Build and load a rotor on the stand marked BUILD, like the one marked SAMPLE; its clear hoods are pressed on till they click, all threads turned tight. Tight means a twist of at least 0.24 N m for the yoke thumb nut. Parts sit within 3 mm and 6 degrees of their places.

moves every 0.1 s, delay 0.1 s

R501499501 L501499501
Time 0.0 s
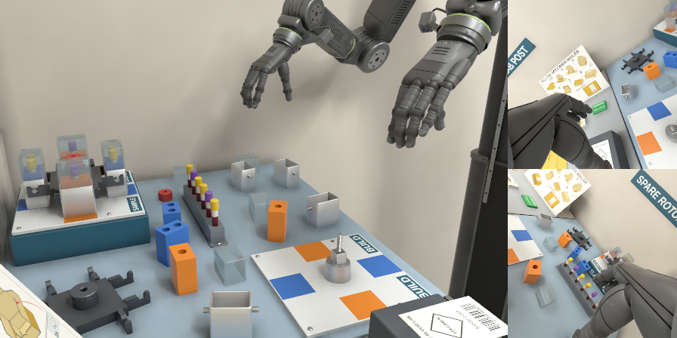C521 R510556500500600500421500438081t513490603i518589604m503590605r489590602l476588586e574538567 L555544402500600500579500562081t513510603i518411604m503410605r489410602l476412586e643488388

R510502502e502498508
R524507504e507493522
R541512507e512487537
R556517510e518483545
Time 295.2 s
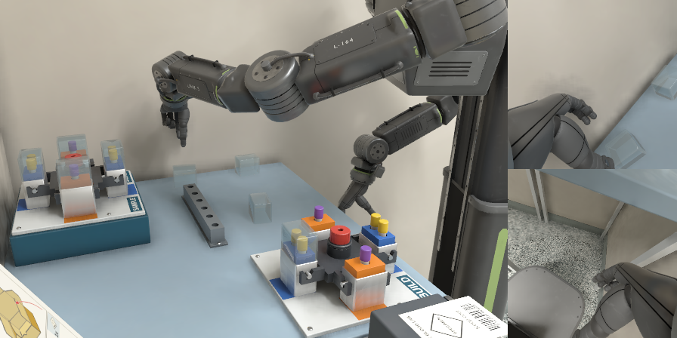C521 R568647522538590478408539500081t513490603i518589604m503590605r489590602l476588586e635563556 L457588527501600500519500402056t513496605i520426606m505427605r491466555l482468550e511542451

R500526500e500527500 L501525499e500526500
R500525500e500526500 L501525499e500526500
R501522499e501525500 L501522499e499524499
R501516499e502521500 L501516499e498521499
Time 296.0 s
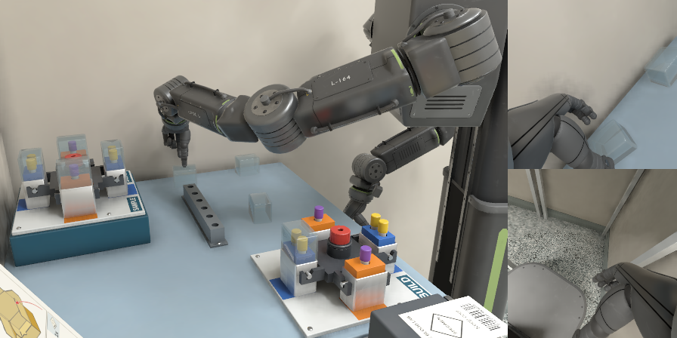C521 R568657522538590478408539500081t513490603i518589604m503590605r489590602l476588586e635575556 L457598526501600500519500402056t513496605i520426606m505427605r491466555l482468550e511553451

hold
L501507501500502500500i500498500
L502513502500503501500t500495500i500501500m500503500r500500499e500498504
L502518502500503501500t500498500i500500499m500502500r501500500e499497504
L501518501t500498500i500499500e500497502
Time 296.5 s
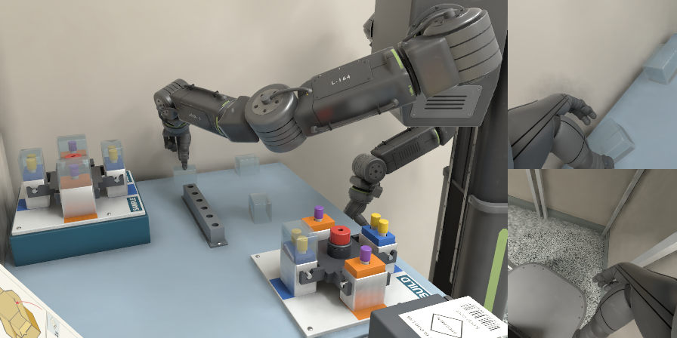C521 R568657522538590478408539500081t513490603i518589604m503590605r489590602l476588586e635575556 L457602527500600500516500401053t513493605i520427606m505428605r492466555l482468550e511553452

L501516499t500493500i499503500m500504500r500500499l501500499e499498503
L501511499t499500500i500502500m500499500r499500500l501500500e500498502
Lt500501500m500499500
L500502499r500500501l500500501
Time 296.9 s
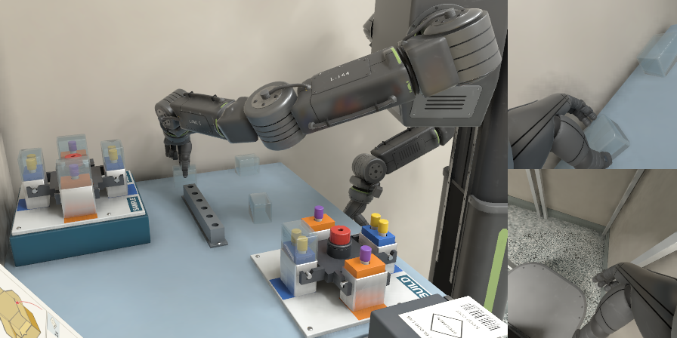C521 R568657522538590478408539500081t513490603i518589604m503590605r489590602l476588586e635575556 L457606527500600500516500401050t512491605i520428605m505429605r491466555l482468550e511552453

Lt500502500
hold
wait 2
Lt500496500i500505500m500505500
hold
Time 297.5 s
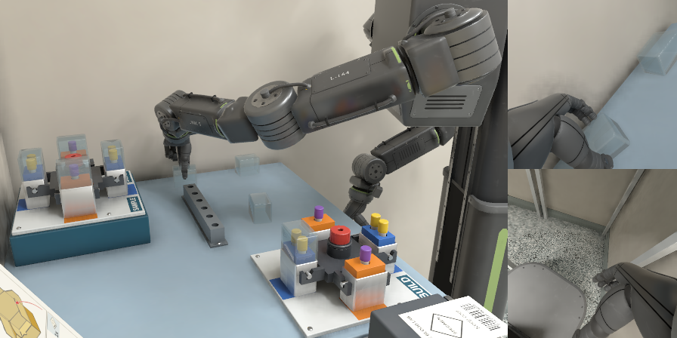C521 R568657522538590478408539500081t513490603i518589604m503590605r489590602l476588586e635575556 L457607527500600500516500401052t513493605i520428605m505429605r492466556l482468550e511552453

Lt500496500i500505500m500505500
Lt500496500i500505500m500505500
Lt500496500i500505500m500505500
Lt500496500i500505500m500505500
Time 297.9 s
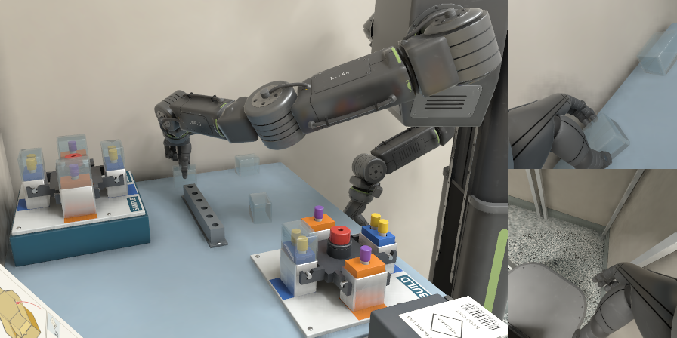C521 R568657522538590478408539500081t513490603i518589604m503590605r489590602l476588586e635575556 L457607527500600500516500401040t513488605i520435605m505435605r492466556l482468550e511552453

Lt500501500i500505500m500505500
Lt500496499i500502499m500502499
Lt501486498i499505499m500505498r500500498l500499498
Lt502477495i499507498m500508497l501500498
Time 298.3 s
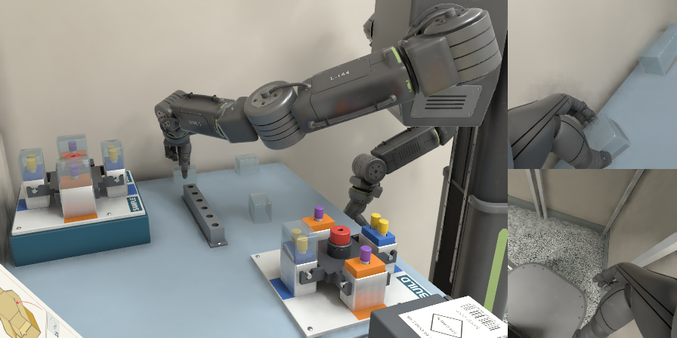C521 R568657522538590478408539500081t513490603i518589604m503590605r489590602l476588586e635575556 L457607527500600500516500401037t513488605i520438605m505438605r492466556l482467550e511552453

L501498499t502476495i499510498m500510497r500500497l501500498
L501495499i499512498m500512497l501500498
L501494499r500500498
L501495499t501477494r500500498l500500498
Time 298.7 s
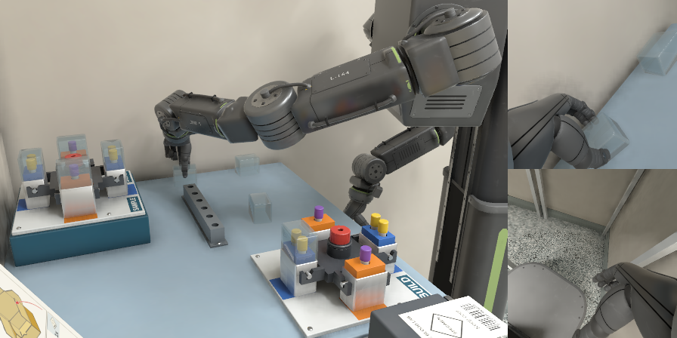C521 R568657522538590478408539500081t513490603i518589604m503590605r489590602l476588586e635575556 L457606527500600500516500401035t513486605i520439605m506439605r492466552l483467547e511552452

Lr500500498l500500498
hold
Lt502477494r500500498l500500498
hold
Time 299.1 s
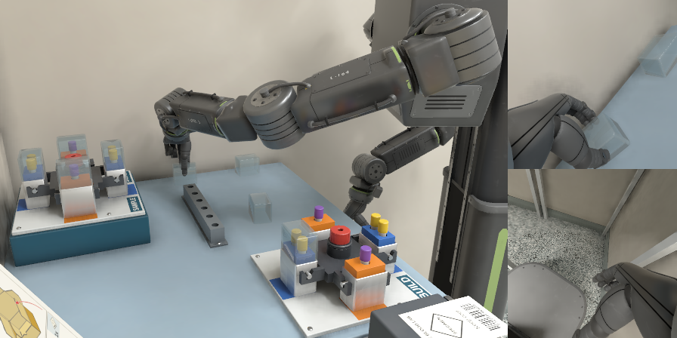C521 R568657522538590478408539500081t513490603i518589604m503590605r489590602l476588586e635575556 L457605527500600500516500401035t513486604i520438605m506438606r492466549l482467544e510552452

hold
R501497500 L501496500m499512496r500499498l500499499e499494499
R501491500e500492500 L501490500e498489499
R501484500e500485500 L501483499e499482499
R501477499e500478500 L502477499e499477499
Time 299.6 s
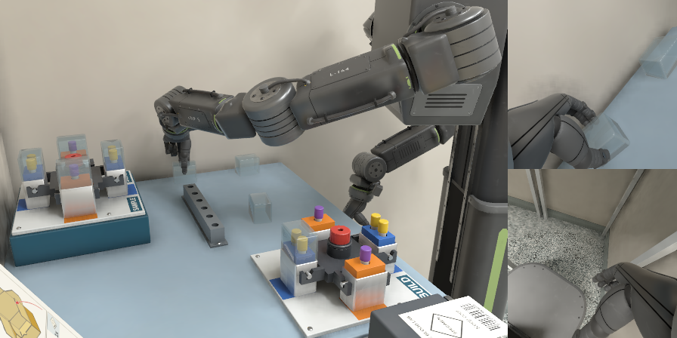C521 R568655522538590478408539500081t513490603i518589604m503590605r489590602l476588586e636572556 L457603527500600500516500401035t513486604i520438605m505438606r492466548l482466543e510549452

R501471499e500474500 L502470499e499473499
R501467499e501471501 L501466499r499499499l500499499e499471498
R501468499e501472500 L501467499e499471499
R501471499e500473500 L501470499e500472500
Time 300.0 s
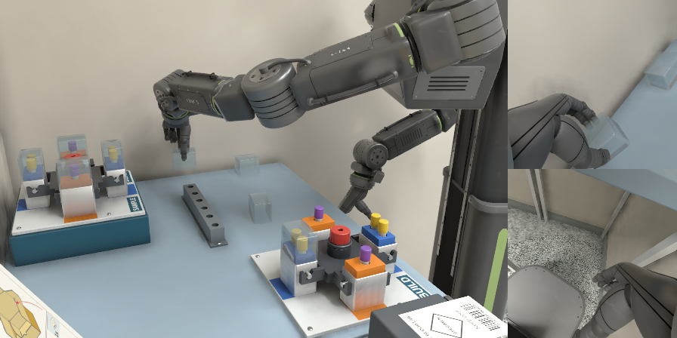C521 R568645522538590478408539500081t513490603i518589604m503590605r489590602l476588586e636563556 L457593527500600500516500401035t513486604i520438605m505438606r491465547l482465543e510540451

R501473500e500473500 L501472499e500473501
R500473500e499473500 L501472499e500473501
R500472500e499473500 L501472499e500472501
R501472499e500473500 L501472500e500472501
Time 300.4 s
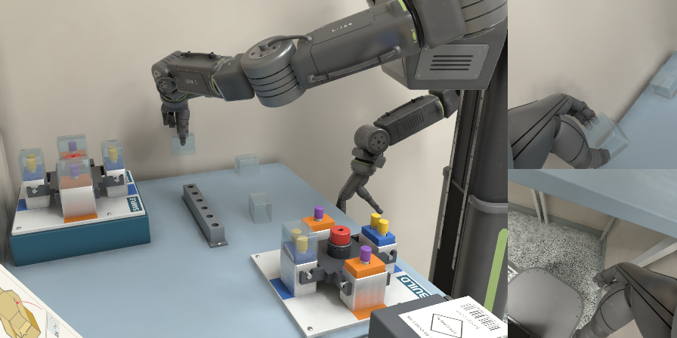C521 R568636522538590478408539500081t513490603i518589604m503590605r489590602l476588586e636554556 L457583527500600500516500401035t513486604i520438605m505438606r491465547l482465542e510531451

R501473499e500474500 L501473499e500473501
R501474499e500474500 L501473499e500474501
R501474500e499474500 L501473499e500474500
R501474500e499474500 L501474499e500474501
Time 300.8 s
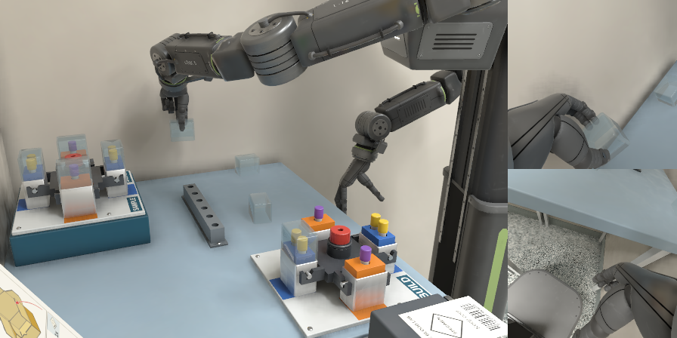C521 R568627522538590478408539500081t513490603i518589604m503590605r489590602l476588586e636545556 L457575527500600500516500401035t513486604i520438605m505438606r491465547l482465542e510522451

R501474499e499474500 L501474499e500474501
R501474499e499474500 L501473499e500473501
R501473499e500473500 L501471499e500473500
R501474500e499474500 L501473499e500473501
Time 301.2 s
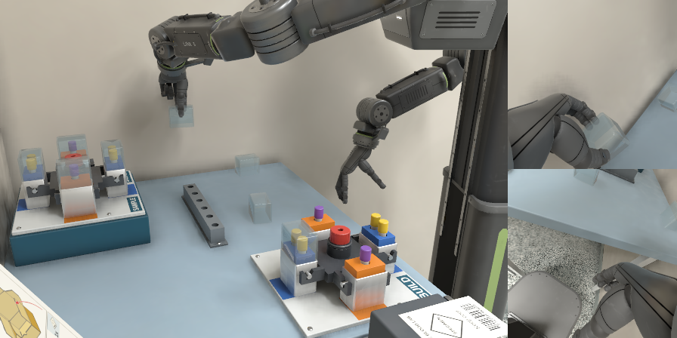C521 R568618522538590478408539500081t513490603i518589604m503590605r489590602l476588586e636536556 L457566527500600500516500401035t513486604i520438605m505438606r491465547l482465542e510513451

R501478500e498475499 L501477499e501475502
R501485499e498481499 L502485500t503477494r500499500e501481503
R500491499
R500496499
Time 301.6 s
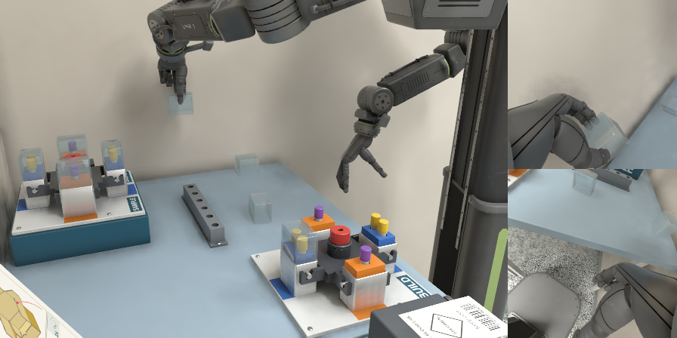C521 R568612522539590478408540500081t513490603i518589604m503590605r489590602l476588586e635530556 L457560527500600500516500401035t513486604i520438605m505438606r491464547l482465542e510506452

L501498499
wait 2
L501498499
hold
L507499492
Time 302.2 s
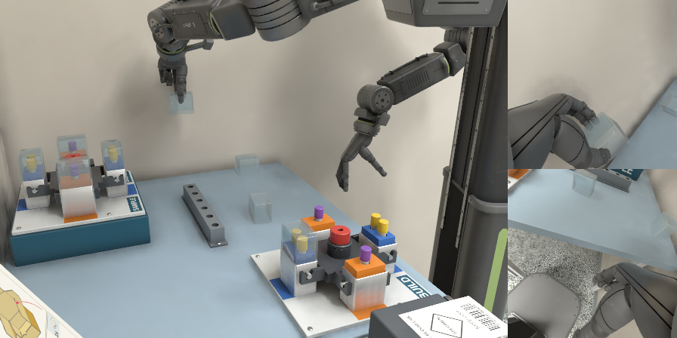C521 R568612522538590478408539500081t513490603i518589604m503590605r489590602l476588586e635529556 L457560527500600500516500401035t514486604i520438605m505438606r491464547l482465542e510506452

L516501481500499500500e498506464
L527504466500498500500e499510442
L536506455501497500500
L543508447501497499500
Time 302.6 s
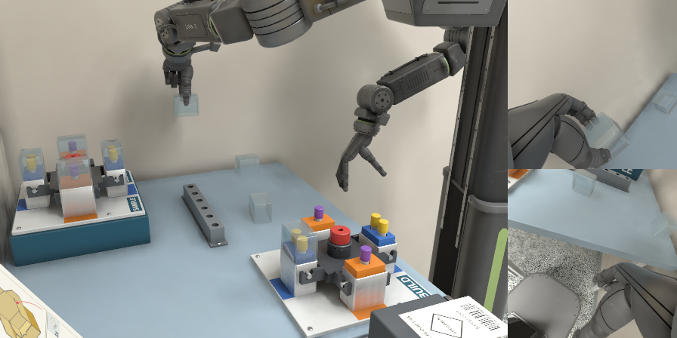C521 R568612522538590478408539500081t513490603i518589604m503590605r489590602l476588586e635529556 L464561519499600500518500402035t514486604i520438605m505438605r491464547l482465542e510509436

L546508445500496499500
L547509445500497499500
L546508446500497499500
L546509446500497499500
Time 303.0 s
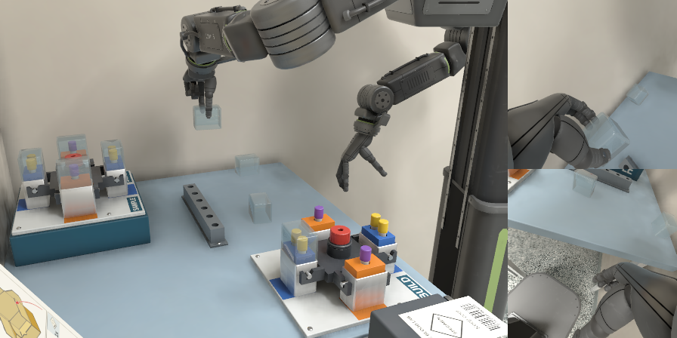C521 R568612522538590478408539500081t513490603i518589604m503590605r489590602l476588586e635529556 L478564501499600500522501402035t514486604i520438605m505438605r491464547l482465542e516512413

L546509445500496499500e531499440
L546509445t501477495
L546509445500497499500
L546508445499497499500
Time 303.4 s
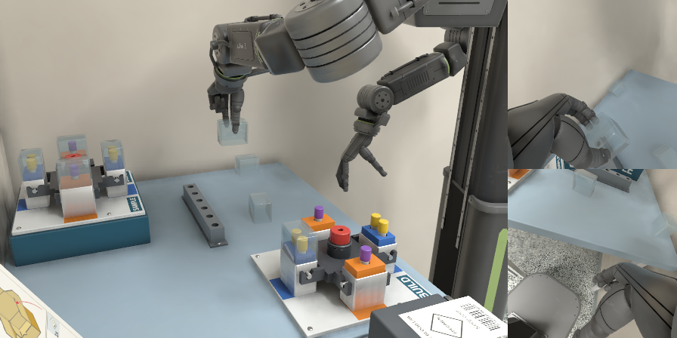C521 R568612522538590478408539500081t513490603i518589604m503590605r489590602l476588586e635530556 L493567483499600501525501403035t513486605i520438605m505439605r491464547l482465542e527512393

L546508446499496499500
L546509446499496499500
L545509446500496499500
L545509446500497499500
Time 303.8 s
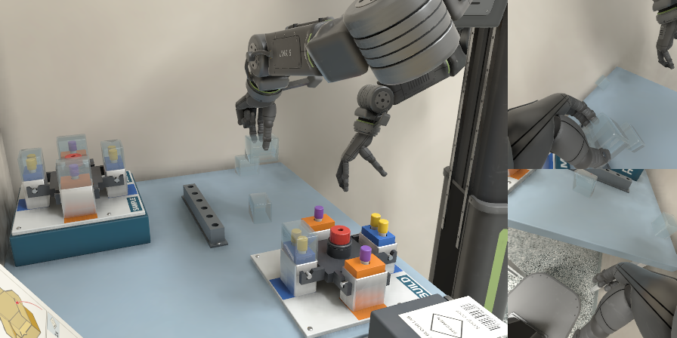C521 R568612522538590478408539500081t513490603i518589604m503590605r489590602l476588586e635530556 L507570465499600500530501405035t513486605i520438605m505439605r491464547l482465542e543508377

L545509446500497499500
L544511447500497499500
L542513450499497500500
L535518459499497500500
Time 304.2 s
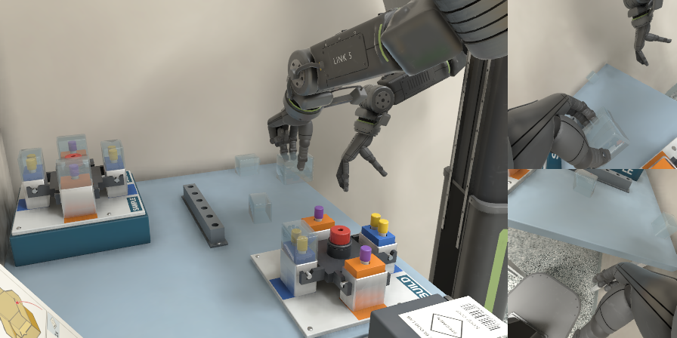C521 R568612522538590478408539500081t513490603i518589604m503590605r489590602l476588586e635530556 L522573447499600501533501406035t513486605i520438605m505439605r491464547l482465542e560498366

L525522471
L514524484500499499500
L506524493
L502520498
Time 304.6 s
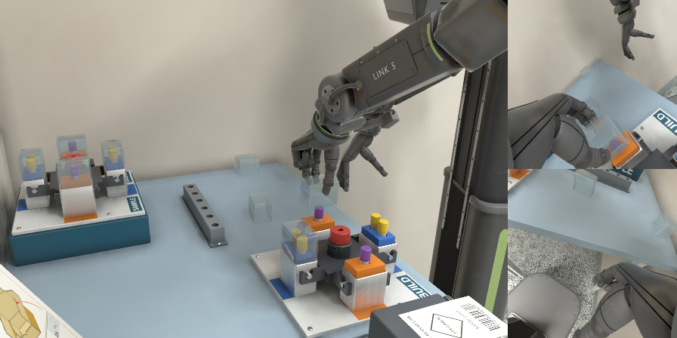C521 R568612522538590478408539500081t513490603i518589604m503590605r489590602l476588586e635530556 L528581440500600501535501406035t513486605i520438605m505439605r491464547l482465542e565496364

L501516501
L500510501
hold
hold
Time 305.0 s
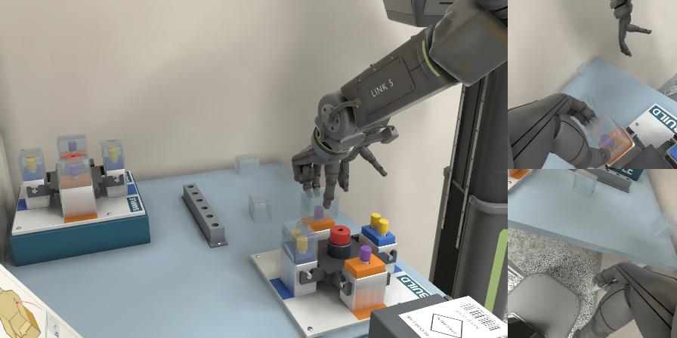C521 R568612522538590478408539500081t513490603i518589604m503590605r489590602l476588586e635530556 L529585439500600501535501406035t513486605i520438605m505439605r491464547l482465542e564498365

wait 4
L500499502
L499499503
hold
hold
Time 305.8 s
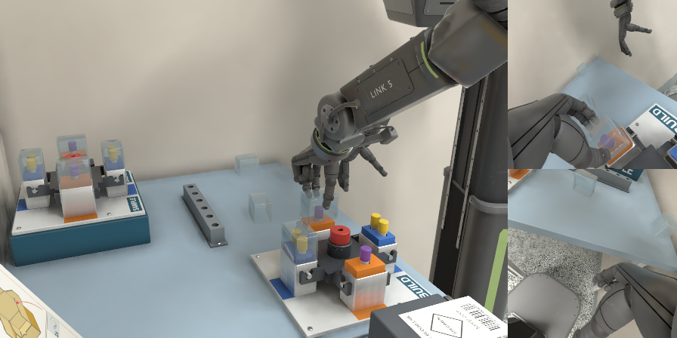C521 R568612522538590478408539500081t513490603i518589604m503590605r489590602l476588586e635530556 L528585440500600501535501406035t513486605i520438605m505439605r491464547l482465542e564499365

hold
L501501500t500477494
L501502500
L501503501
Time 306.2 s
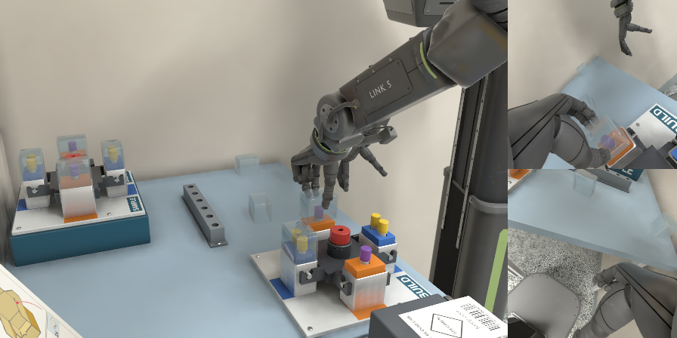C521 R568612522538590478408539500081t513490603i518589604m503590605r489590602l476588586e635530556 L528586440500600501535501406035t512486605i520439605m505438605r491464547l482465542e564499365

L500503501
L500504501
L500505501
L500507500
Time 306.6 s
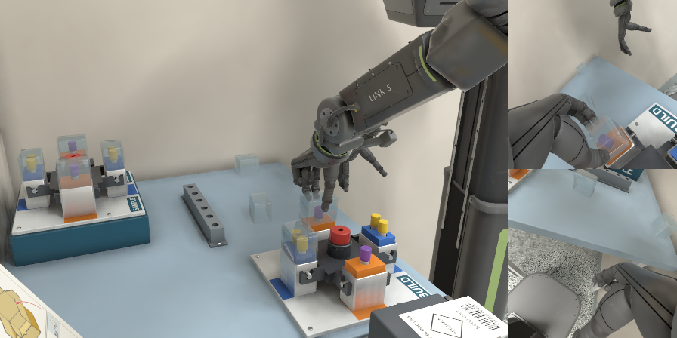C521 R568612522538590478408539500081t513490603i518589604m503590605r489590602l476588586e635530556 L528587440500600501535501406035t512486605i520439605m505438605r491464547l482465542e564500365

L500507500
L501509500t503477495
L500507501
L500504501500500501500
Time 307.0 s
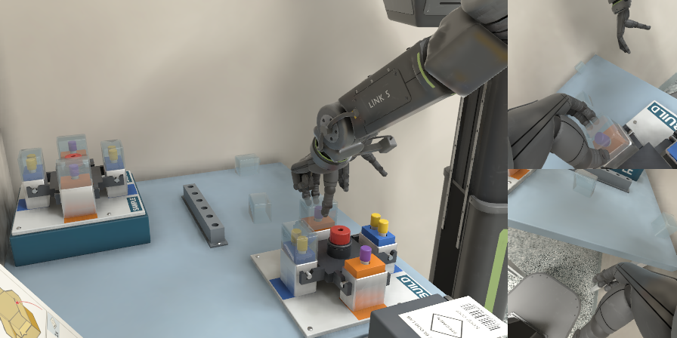C521 R568612522538590478408539500081t513490603i518589604m503590605r489590602l476588586e635530556 L528590440500600501535501406035t512486605i520439605m505439605r491464547l482465542e563501366

hold
hold
hold
hold
hold
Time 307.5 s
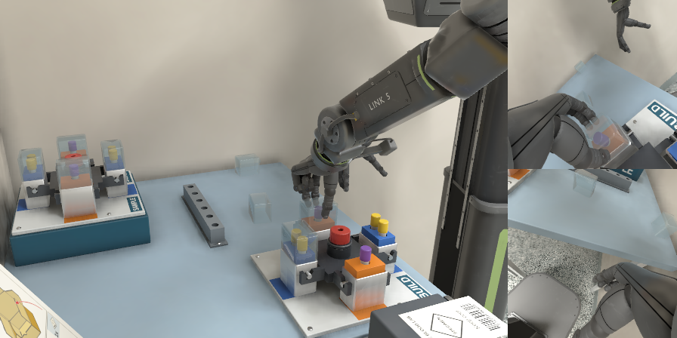C521 R568612522538590478408539500081t513490603i518589604m503590605r489590602l476588586e635530556 L528590440499600501535501406035t512486605i520439605m505439605r491464547l482465542e563502366

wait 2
L500501500
L500504500t504466488i498517495m499517493
L501508500t505459483i498521493m499520491
L501512500t505457482i497522493m499522491
L500514500
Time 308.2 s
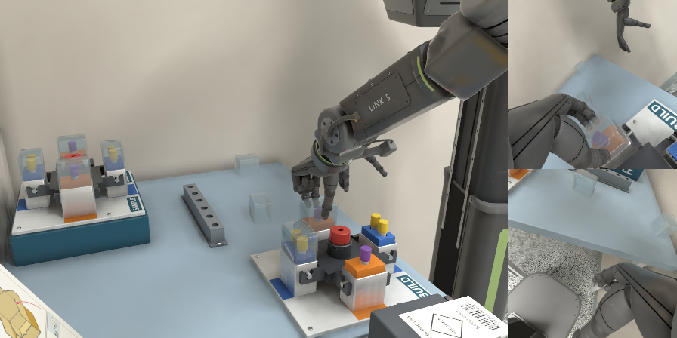C521 R569612522538590478408539500081t513490603i518589604m503590605r489590602l476588586e635530556 L528591440499600501535501406033t512486604i520440605m505439605r491464547l482465542e563502366

L500516500t505457481
L500518499
hold
hold
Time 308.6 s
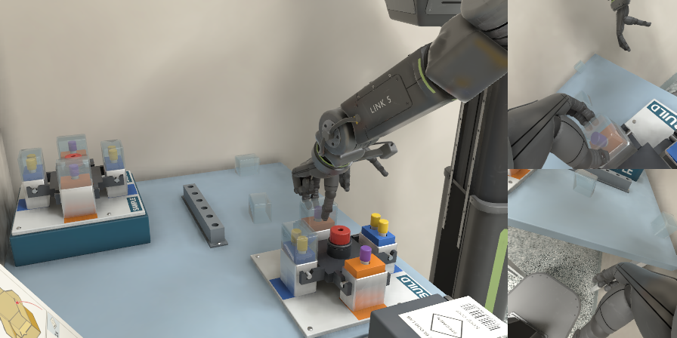C521 R569612522538590478408539500081t513490603i518589604m503590605r489590602l476588586e635530556 L529591440498600501535501406033t512486604i519440605m505440604r491464547l482465542e563503367

hold
L500511498t505459484i499519495m500518494
L500506498t505463487i499517495m500516495
L500501498t504466489i499515496m500515496
L500497498t503468491i498514497m499514497
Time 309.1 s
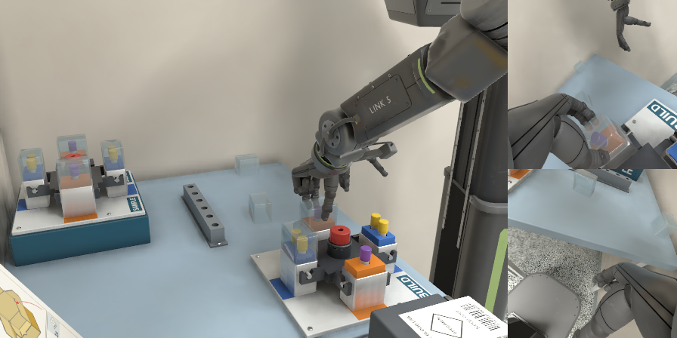C521 R569612522538590478408539500081t513490603i518589604m503590605r489590602l476588586e635530556 L528591440499600501535501406034t512487604i520440605m506440604r491464547l482465542e563502366

L500494499t503470492i498513497m499513496
L500493499t503471493
L500493500t502473493
L501495500t502474493i499514497
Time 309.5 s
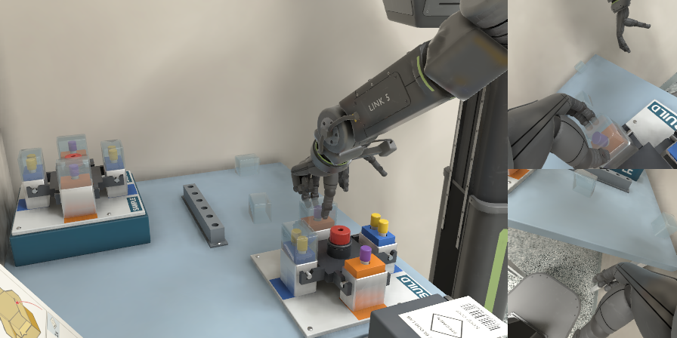C521 R568612522538590478408539500081t513490603i518589604m503590605r489590602l476588586e635530556 L528590440499600501535501406034t512486605i519439605m505439605r491464547l482465542e564501366

hold
Li499513497m500513496
hold
hold
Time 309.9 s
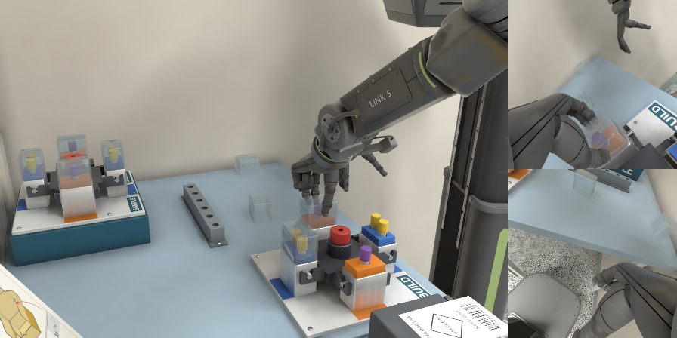C521 R568612522538590478408539500081t513490603i518589604m503590605r489590602l476588586e635530556 L528589440499600501535501406034t512486605i520439605m506439605r491464547l482465542e564501366

L501502501t502477495i499512497m499512496
L501504502t501479496i499511498m499511497
L501506502t501481496i499510498
L501506501t501481496m500510497
Lt501482496i499509498
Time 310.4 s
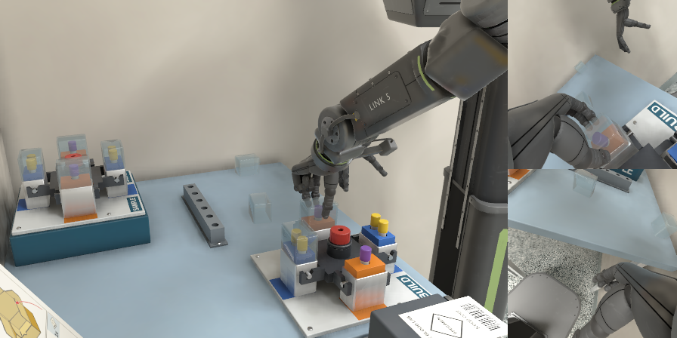C521 R568612522538590478408539500081t513490603i518589604m503590605r489590602l476588586e635530556 L528590440499600501535501406035t512487605i520439605m505439605r491464547l482465542e564502366

Lm500509497
hold
Lt501482497
Li499508499m500508498
hold
Lt500491499i500504499m500504499
Lt500499500i500500499m500501500
L501500500t500501500i500499500m500499500
Lt500501500i500498500m500498500
L501492501t500502500i500498500m500498500
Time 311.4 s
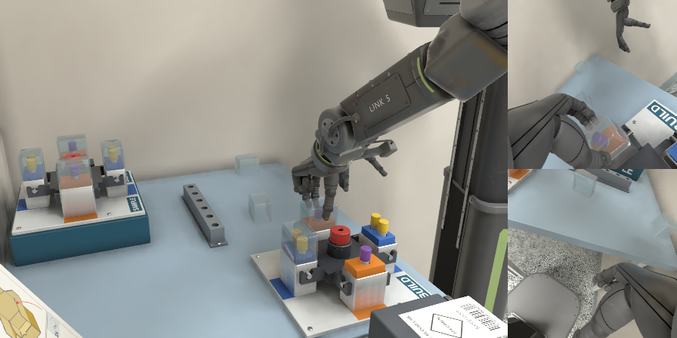C521 R568612522538590478408539500081t513490603i518589604m503590605r489590602l476588586e635530556 L529591440499600501535501406039t512489605i520438605m505438605r491464547l482465542e564502366

L500481501t500503500i500497500m500498500
L494474511500502500500t500507500i500491500m500491500r500501503l500501503
L484475527500503500500t500511500i500486500m500486500e482504507
L473484544500505500500t501514500i500483500m500483500r500502506l501502505
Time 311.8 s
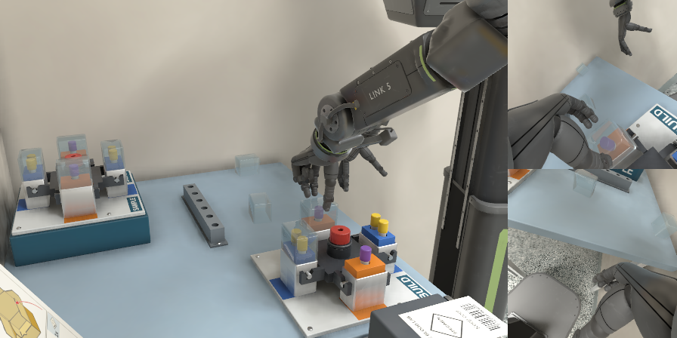C521 R568612522538590478408539500081t513490603i518589604m503590605r489590602l476588586e635530556 L527584443499600501534501406054t512496605i520429605m505429605r491465549l482466545e563500366

L466494554500505500500t501509500r500501504l500501502
L463503559499506499500r500500503l500500501
L463509560500506500500i500499500r500500502l500500501
L464515559500506500500l501501502
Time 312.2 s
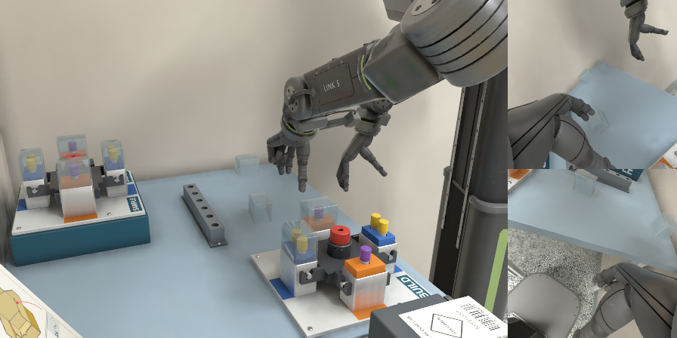C521 R568612522538590478408539500081t513490603i518589604m503590605r489590602l476588586e635529556 L515584461500600500527500404075t513504605i520417605m505418605r491466554l481467547e548512376

L467522556500506501500r500500502l501501502
L472527547500505501500
L480531535500504501500r500500501l500500501
L488529521500503501500
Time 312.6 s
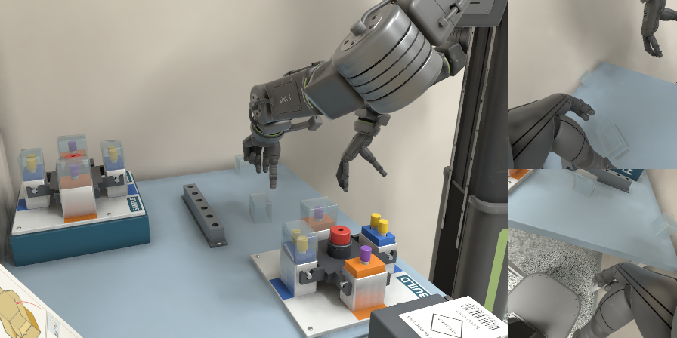C521 R568612522538590478408539500081t513490603i518589604m503590605r489590602l476588586e635529556 L505592478500600500521500402075t513504605i520417605m505418605r492466555l482468549e536521392

L495523510l500499501
L498514503
L500507501
R501500500
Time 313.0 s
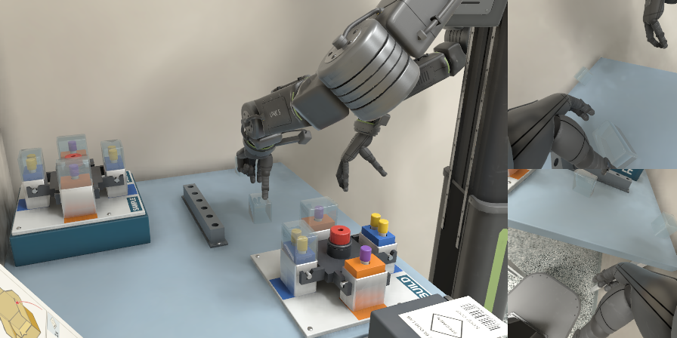C521 R568612522538590478408539500081t513490603i518589604m503590605r489590602l476588586e635529556 L503598480500600500520500402075t513504605i520417605m505418605r492466556l482467550e535524396

hold
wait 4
L501500499
hold
hold
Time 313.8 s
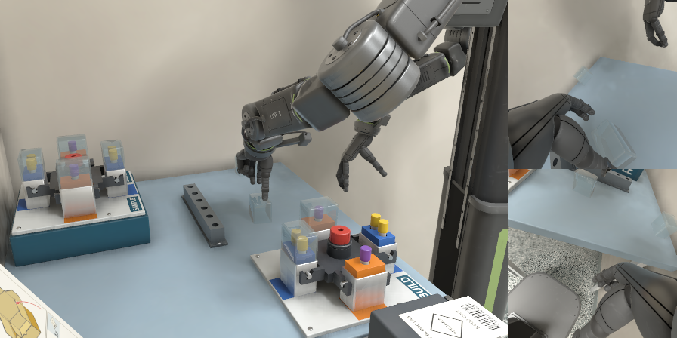C521 R568612522538590478408539500081t513490603i518589604m503590605r489590602l476588586e635529556 L504598480499600500520500402075t513504605i520417605m505418605r492466556l482467550e535524396

hold
L501499500
Le509509500
Le521519502
Le530528505
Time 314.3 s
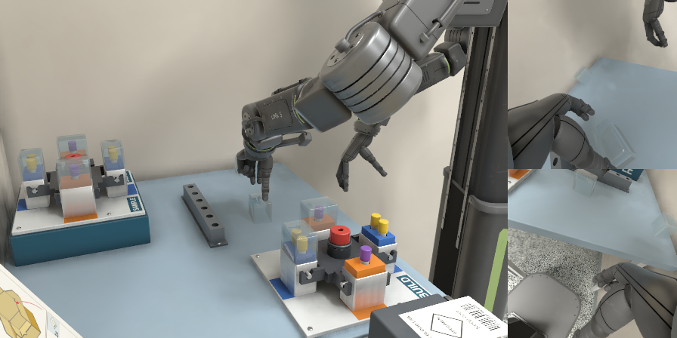C521 R568612522538590478408539500081t513490603i518589604m503590605r489590602l476588586e635530556 L504598480500600500520500402075t513504605i520417605m505418605r492466556l482467550e537526396

Le535532509
Le537533513
Le539532518
Le539531523
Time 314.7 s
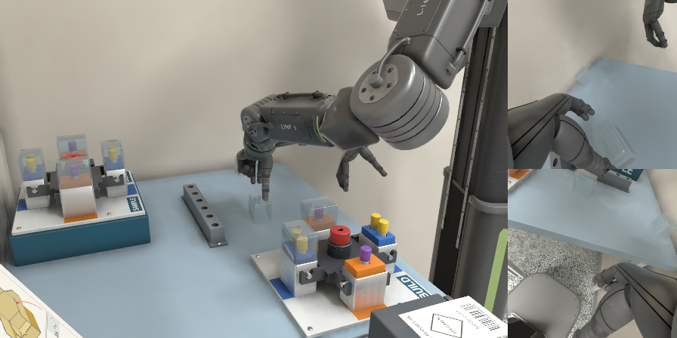C521 R568612522538590478408539500081t513490603i518589604m503590605r489590602l476588586e635530556 L504598480500600500520500402075t513504605i520417605m505418605r492466556l482467550e549537400

Le539530528
Le538529533
Le530522529
L501500499499500500500
